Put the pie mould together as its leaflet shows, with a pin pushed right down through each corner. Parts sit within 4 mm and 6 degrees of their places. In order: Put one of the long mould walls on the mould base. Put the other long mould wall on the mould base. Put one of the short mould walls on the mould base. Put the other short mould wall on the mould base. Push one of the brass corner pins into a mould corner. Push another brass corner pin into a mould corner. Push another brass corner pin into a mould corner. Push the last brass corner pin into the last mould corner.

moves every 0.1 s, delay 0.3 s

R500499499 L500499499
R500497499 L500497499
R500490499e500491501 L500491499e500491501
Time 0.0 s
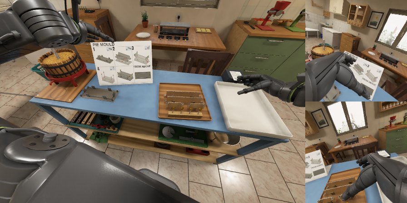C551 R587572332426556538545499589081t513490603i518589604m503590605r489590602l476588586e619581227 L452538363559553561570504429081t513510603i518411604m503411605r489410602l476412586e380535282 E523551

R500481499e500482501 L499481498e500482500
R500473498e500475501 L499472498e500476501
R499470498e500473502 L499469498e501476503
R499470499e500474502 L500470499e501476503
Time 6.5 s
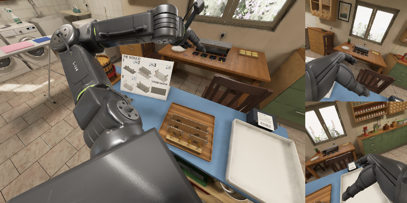C548 R630573254466556575591499542081t513490603i518589604m503590605r489590602l476588586e589582152 L543541359582557501498504400073t513505604i520421606m505417605r491467556l482467550e433534341 E561548

L500525476505539508500t500487500i500511500m500512500
L501528477506540508500i500505500m500505500
L502530477507540508500t500497500i500503500m500505500
L502531478508540507500t500501500i500502500m500501500
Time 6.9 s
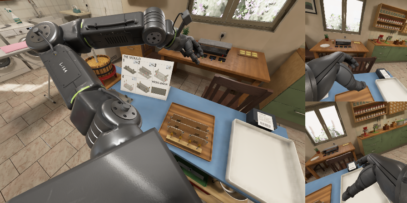C548 R630573255466556575591499542081t513490603i518589604m503590605r489590602l476588586e589582153 L541548347567567468454504411043t513489604i520435606m505432605r491467556l482467550e426532335 E561548

L503532479509540506500t500493499i500506499m500506499r500499498l501500499
L504533480510540505500t500500499i500501500m500501500r500500499l501500500
L504535481511540504500t500491498i500504499m500505499r500500499l501500499
L504536482511539502500t500502500i500497500m500499500l500500501
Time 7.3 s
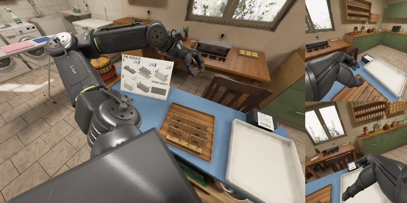C548 R630573254466556575591499542081t513490603i518589604m503590605r489590602l476588586e589582152 L541559339539576448418503443029t513481605i520441606m505439605r491467556l482467550e430540341 E561548

L504536483511539501500t500502501
L504536484511539500500
L504536485511539498500
L505536486511539497500
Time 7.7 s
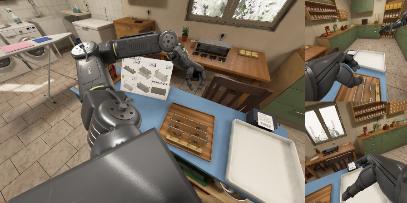C548 R630573254466556575591499541081t513490603i518589604m503590605r489590602l476588586e589582152 L541570333512583445402503483021t513477603i520444605m505443605r491466555l482467550e441548349 E561548

L505536486510539496500
L505536487510539495500
L505536489509539494500e537519505
L505535490509539493500e535510504
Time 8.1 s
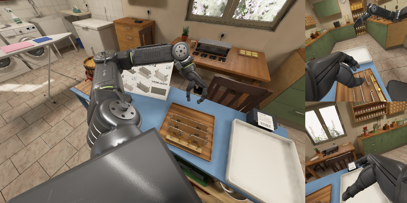C548 R630573254466556575591499541081t513490603i518589604m503590605r489590602l476588586e589582152 L542585327487590459407503537027t513480605i520441605m505441605r491466555l482467551e454558354 E561548

L505534492508539492500m500501500e535504503
L505534494507538491500e534500502
L505533496505538490500e533493502
L506532499504539489500e533486502
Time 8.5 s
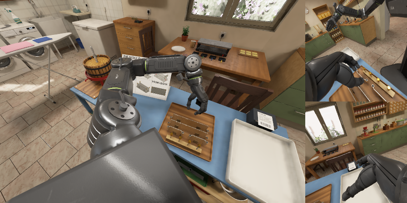C548 R630573254466556575591499541081t513490603i518589604m503590605r489590602l476588586e589581152 L544598324478595478435502576027t513480605i520441605m505441605r491466555l482467551e467565356 E561548

L506530502503539489500e534482501
L507528506502539489500e536481499
L507526509500537489500e537481497
L508524512499535490500e534479496
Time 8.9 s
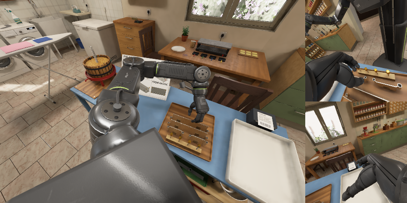C548 R630573254466556575591499541081t513490603i518589604m503590605r489590602l476588586e589582152 L546611323483598494477502597026t513480605i520441605m505442605r491466555l482467551e478564357 E561548

L507524511499529492500e530484495
L505523510500521494500e524491495
L503520506500513496500e517496496
L500516503e511498497
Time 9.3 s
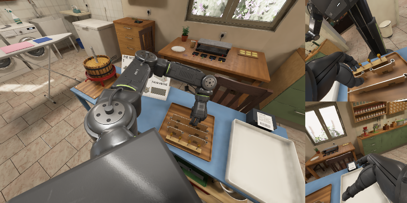C548 R630574254466556575591499541081t513490603i518589604m503590605r489590602l476588586e588582152 L550621326494600500523502597026t513480605i520441605m505442605r491466555l482467551e490557356 E561548

L499510500
hold
hold
hold
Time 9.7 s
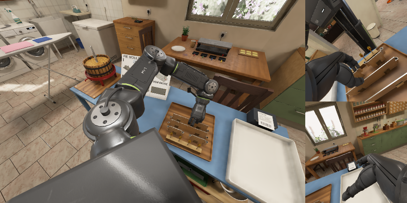C548 R630572254466556575591499541081t513490603i518589604m503590605r489590602l476588586e589581152 L551627329500600500542500591026t513480605i520441605m505442605r491466555l482467551e497554355 E561548

hold
L499499500
hold
L498498500
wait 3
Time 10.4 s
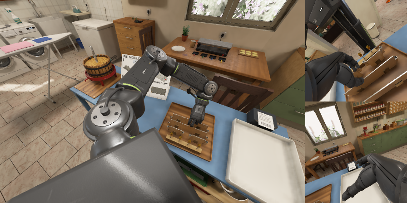C548 R630573254466556575591499542081t513490603i518589604m503590605r489590602l476588586e589581152 L551629329500600500542500591026t513480605i520441605m505442605r491466555l482467551e497554355 E561548

L500508499t500498500i500501500m500501500
L500517499t500495500i500504500m500504500
L500523499t500495500
L500524499t500495500i500504500m500504500
L500525499t500495500i500504500m500504500
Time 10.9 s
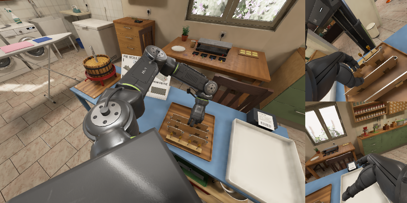C548 R630573254466556575591499542081t513490603i518589604m503590605r489590602l476588586e589581152 L551629329500600500542500591026t513480605i520441605m505442605r491466555l482467551e497554355 E561548

L500525499t500495500i500504500m500504500
L499522499t500495500i500504500m500504500
L498517500t500495500i500504500m500504500
L499510500t500495500i500504500m500504500
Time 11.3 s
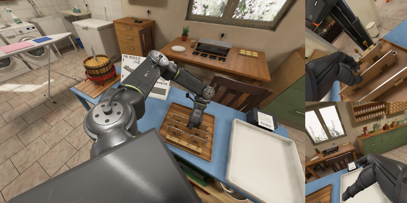C548 R630573254466556575591499541081t513490603i518589604m503590605r489590602l476588586e589581152 L552637329500600500542500591017t513475605i520445605m505446605r491466555l482467551e500559354 E561548

Lt500495500i500505500m500504500e505500498
Lt500495500i500505500m500505500
L499499499i500505500m500505500
Lt500498499i500504500m500501500
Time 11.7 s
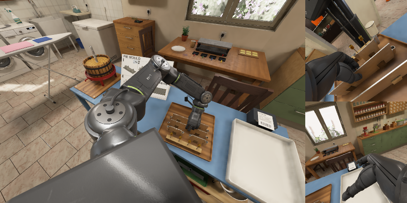C548 R630573254466556575591499542081t513490603i518589604m503590605r489590602l476588586e589581152 L552645329500600500542500591005t513468605i520451605m505451605r491466555l482467551e501563353 E561548

Lt500492497i499502499m500502499l500500499
L499500500t501486494i499504497m500504497r500500498l500500498
Lt502482493i498506497m499506496l501500498
Lt502484494r500500497l501500498
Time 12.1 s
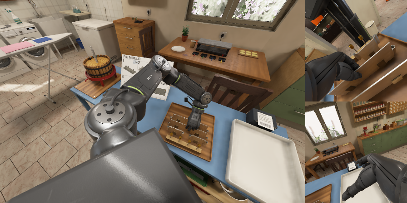C548 R630573254466556575591499542081t513490603i518589604m503590605r489590602l476588586e588582152 L552645329500600500542500591000t513467605i520455606m505455606r491466555l482467551e502562353 E561548

L499497499i498507497m499507496l501499498
L499487499r500500498l501500498
L499475499r500500498l500500498
L499461499
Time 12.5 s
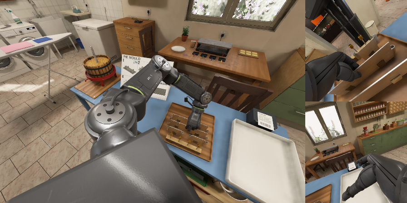C548 R630573254466556575591499542081t513490603i518589604m503590605r489590602l476588586e588581152 L552646329500600500542500591000t513465604i520454605m505454605r492466553l482467549e502562353 E561548

L498453500500499500500r500500498l500500498e490473505
Re501500502 L495452502500493500500e486469505
L491456506500487501500i499508497m500507497r500499498l500499498e476473506
L481466512500477501500e460483508
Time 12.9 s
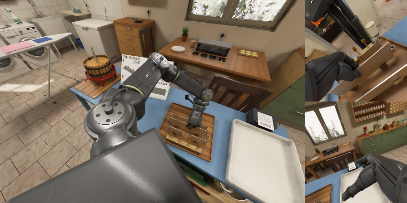C548 R629573254466556575591499542081t513490603i518589604m503590605r489590602l476588586e588581152 L552638329500600500542500591000t513464604i519454605m505454605r492467551l482467546e500559354 E561548

L471475519499469500500
L459484526499463500500
L450488533500460500500m499508496r500499499l500499499
L443491538500459500500
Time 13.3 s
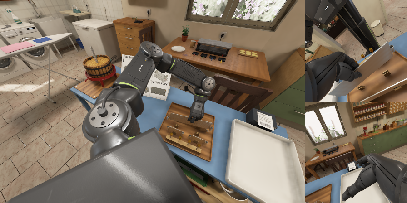C548 R629573254466556575591499542081t513490603i518589604m503590605r489590602l476588586e588581152 L549623331500600501529499596000t513464604i520454605m505454605r492466549l482466544e491550356 E561548

L438493540500459500500
L435495542499460500500
L433495544500460501500r500499499
L432496545500461501500
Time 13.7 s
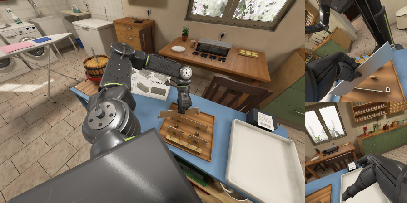C548 R630573254466556575591499542081t513490603i518589604m503590605r489590602l476588586e589581152 L533618342501600501482499598000t513464604i520454605m505454605r492465548l482465543e462551356 E561548

L432497545500461501500
L431498545500461501500
L431498546500461501500
L430499546501462501500
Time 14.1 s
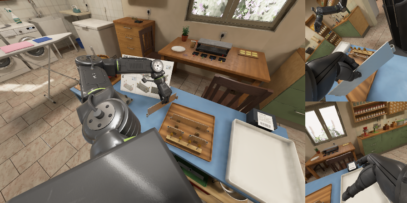C548 R630573254466556575591499542081t513490603i518589604m503590605r489590602l476588586e589582152 L510617358501600500437500578000t513464604i520454605m505454605r492464547l482465543e433558344 E561548

L430500546501462501500
L431500546501461501500
L431500546501460501500
L432501546501460501500
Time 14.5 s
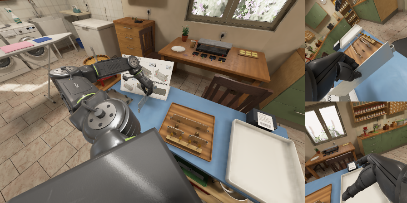C548 R630573254466556575591499542081t513490603i518589604m503590605r489590602l476588586e589582152 L489616372501600500411501545000t513464604i520454605m505454605r492464547l482465543e419562330 E561548

L433502545501460501500
L436503543501460501500
L439504541501459501500
L444506537501459501500
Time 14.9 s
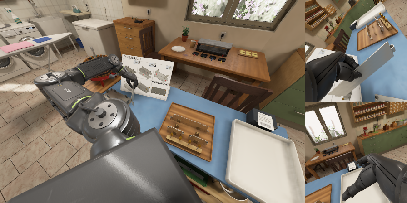C548 R630573255466556575591499542081t513490603i518589604m503590605r489590602l476588586e589582152 L462617390501600500400501492000t513464604i520454605m505454605r492464547l482465543e413562323 E561548

L451508533501459501500
L462510526501464501500
L473512518501470501500
L485512511501479501500
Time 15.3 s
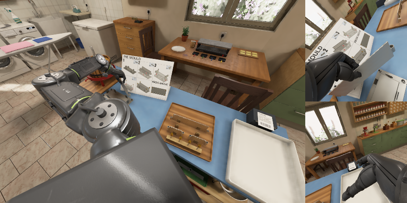C548 R630573255466556575591499542081t513490603i518589604m503590605r489590602l476588586e589582152 L441619405501600499416500445000t513464604i520454605m505454605r492464547l482465543e413562323 E561548

L492510506501488501500
L498505502501495501500
hold
hold
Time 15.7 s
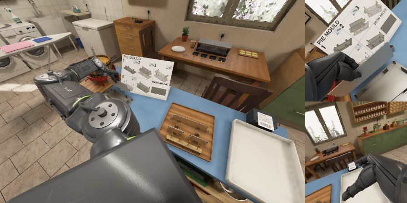C548 R630573255466556575591499542081t513490603i518589604m503590605r489590602l476588586e589582152 L430623412501600499441500419000t513464604i520454605m505454605r492464547l482465543e414561323 E561548

L500499499
hold
L500500499501500500500
L499508496501501500500
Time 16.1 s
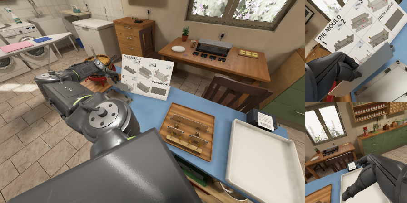C548 R630573255466556575591499542081t513490603i518589604m503590605r489590602l476588586e589582152 L429626413500600500447500415000t513464604i520454605m505454605r492464547l482465543e414561324 E561548

L498518494502502499500
L497525493502502499500
L498527493503502499500
L498524494
L499521496
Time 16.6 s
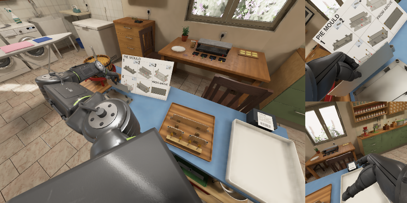C548 R630573255466556575591499542081t513490603i518589604m503590605r489590602l476588586e589582152 L428629413500600501446501416000t513464604i520454605m505454605r492464547l482465543e414563323 E561548

L500517499502500499500
L502514502503500498500
L502511503504500497500
L503510504505500497500
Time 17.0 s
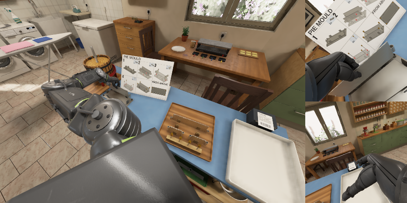C548 R630573255466557575591499542081t513490603i518589604m503590605r489590602l476588586e589582152 L428638411501600503445504417000t513464604i520454605m505454605r492464547l482465543e414570322 E561548

L502509502
L501509501501500500500
L501507500498500501500
L501504501496500502500
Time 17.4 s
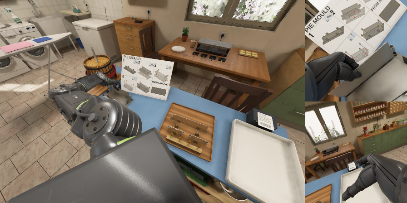C548 R630573255466557575591499542081t513490603i518589604m503590605r489590602l476588586e589582152 L429643413504600507445508417000t513464604i520454605m505454605r492464547l482465543e416575323 E561548

hold
hold
L499500500
L499499499500500501500
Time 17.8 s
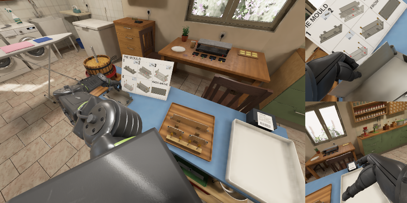C548 R630573255466556575591499542081t513490603i518589604m503590605r489590602l476588586e589582153 L429646414504600506445507417000t513465605i520454605m505455605r492464547l482465543e418577325 E561548

hold
hold
L500501499t501489496i499506498m500505497
L500502499t500496499i500502499m500502499
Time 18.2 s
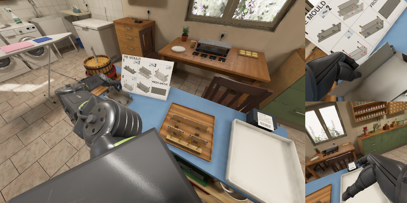C548 R630573255466556575591499542081t513490603i518589604m503590605r489590602l476588586e589582152 L429646414503600505445506417000t513465605i520454605m505455605r492464547l482465543e419577325 E561548

Lt500501500i500499500m500499500
L500499499t500501500i500498500m500499500
L500487499t500502500i500498500m500498500
L500473498t500502500i500497500m500497500
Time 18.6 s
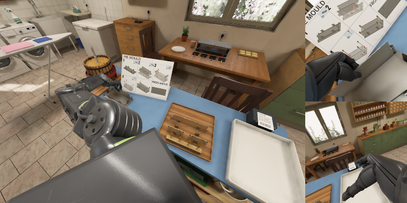C548 R630573255466556575591499542081t513490603i518589604m503590605r489590602l476588586e589582153 L429647414502600505445505417000t513466605i520454605m505454605r492464547l482465543e419576326 E561548

L503463496t500507499i500494500m500494500r500501501l500500501
L509460493t500512499i500489500m500489500r500503503l500500502
L523465486500499500500r500502505l500501503
L537471478500498500500i500494500l501502505e486458490
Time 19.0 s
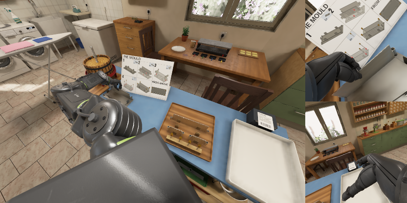C548 R630573255466557575591499542081t513490603i518589604m503590605r489590602l476588586e589582152 L430641413502600505445505417004t513468605i520451605m505452605r492464547l482465543e417574324 E561548

L553479470500497500500t500503500e490449494
L563485463499497500500r500500502l500500502
L570490459l500500501e510442511
L573494456498499499500r500500502l500500501e508468508
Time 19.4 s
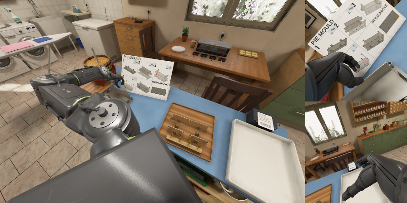C548 R630573255466556575591499542081t513490603i518589604m503590605r489590602l476588586e589582152 L436631410501600505446505416024t513479604i520442605m505442605r492466551l482466546e412562321 E561548

L575496455e501501502
L574495456499499498500r500500502e498522501
L572495458500498499500l500500501e504528509
L572495459500498499500e511526519
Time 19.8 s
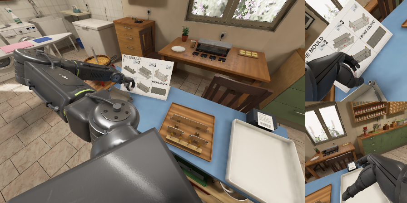C548 R630573255466556575591499541081t513490603i518589604m503590605r489590602l476588586e589582153 L462626395500600504449503414026t513480604i520441605m505441605r492466553l482467549e413543323 E561548

Re501501501 L573496459500498500500e521523529
L574496458499498500500
L573498458499498500500
L572499458
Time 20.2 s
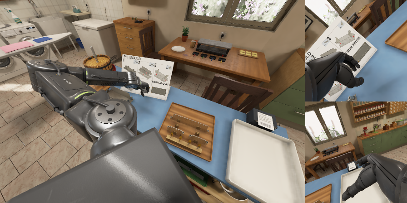C548 R630573255466556575591499541081t513490603i518589604m503590605r489590602l476588586e589581153 L488625380501600503451503413026t513480604i520441605m505441605r492467555l482467550e414551325 E561548

L571500457499498500500
L572501457
L572502457499498500500
L572504458499498500500e597498532
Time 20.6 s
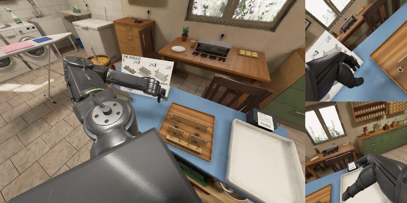C548 R630573255466556575591499541081t513490603i518589604m503590605r489590602l476588586e589581152 L514625365500600503453502412026t513480604i520441605m505441605r492466555l482467550e428556340 E561548

L568508460499498500500
L563512463499498500500
L549518470e575503500
L534521478499499499500e556502496
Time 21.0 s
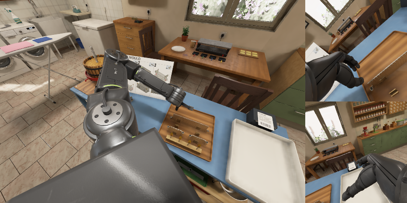C548 R630573254466557575591499541081t513490603i518589604m503590605r489590602l476588586e589581152 L540626351500600501455501411026t513480604i520441605m505441605r492466555l482467550e458556355 E561548

L517520488e534501496
L506516495e517504497
L500509499
L499504500
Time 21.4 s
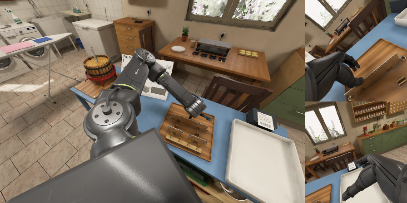C548 R630573254466556575591499541081t513490603i518589604m503590605r489590602l476588586e588581152 L556632341499600501457500410026t513480604i520441605m505441605r492466555l482467550e486557357 E561548

L499501500500500500500
hold
hold
L499503499t500496500i500505500m500504500
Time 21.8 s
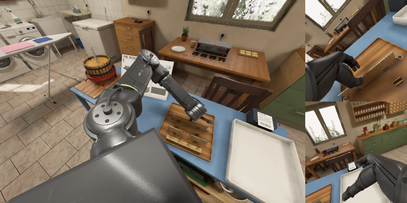C548 R630573254466556575591499541081t513490603i518589604m503590605r489590602l476588586e589581152 L557636340500600500457500410026t513480604i520441605m505441605r492466555l482467550e490558356 E561548

L499509499
L499516499t500496500m500504500
L499521500t500496500i500505500m500505500
L499521499i500505500
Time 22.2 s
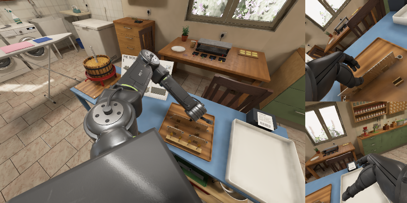C548 R630573254466556575591499542081t513490603i518589604m503590605r489590602l476588586e589581152 L557637340500600500457500410022t513478604i520443605m505443605r492466555l482467550e490558356 E561548

L499517499t500497500i500505500m500505500
L498510499t500497500i500505500m500505500
Lt500496500i500505500m500505500
L499501500i500505500m500505500
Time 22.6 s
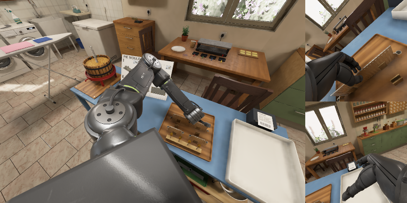C548 R630573254466556575591499541081t513490603i518589604m503590605r489590602l476588586e589581152 L557644340500600500457500410012t513474604i520449605m505448605r492466555l482467550e492562356 E561548

Lt500496500i499506500m500505500
Lt500496500m500505500
Lt500496500
Lt500497499m500501499
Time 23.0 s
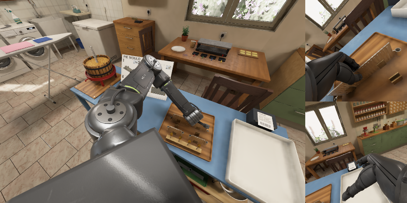C548 R630573254466556575591499542081t513490603i518589604m503590605r489590602l476588586e589581152 L557646340500600500457500410004t513471604i520454605m505454605r492466555l482467550e492563355 E561548

Lt501491497i499505498m499503498r500499499l501500499
Lt501486494i498507497m499506496r500500497l501500498
L499497500t501486494
L499488500t501485494i498509496m500507496r500500498l500500498
L499476499t501486495r500500498l500500498
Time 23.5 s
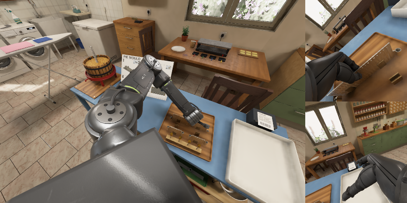C548 R630573254466556575591499542081t513490603i518589604m503590605r489590602l476588586e589581152 L557646340500600500457500410000t513468604i520457606m505457605r492466555l482467550e493563355 E561548

L499464499r500500498e493482503
L499456499i497508497r500500498l500500498e492477503
L500454499500504500500
L500456499500510500500r500500498l500499498
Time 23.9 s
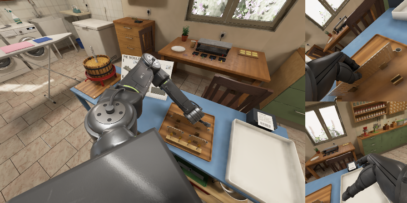C548 R630573254466556575591499542081t513490603i518589604m503590605r489590602l476588586e588581152 L557641340500600500457500410000t513468604i521458605m506458605r492466552l482467547e491562356 E561548

L501463499500520500500
L502470498500528500500
L503476497500534500500t502485494r500499499l500499498
L503479496500537500500
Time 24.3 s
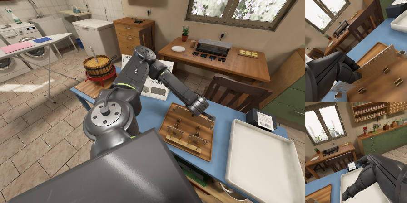C548 R630574254466556575591499542081t513490603i518589604m503590605r489590602l476588586e588581152 L557626340500600500451500413000t513468604i521459605m506457605r492466550l482466545e486555357 E561548

L504480496500538500500
L504480496500539500500r499499499e477492498
L505482496499537500500e481492499
L505485496499534499500e489493498
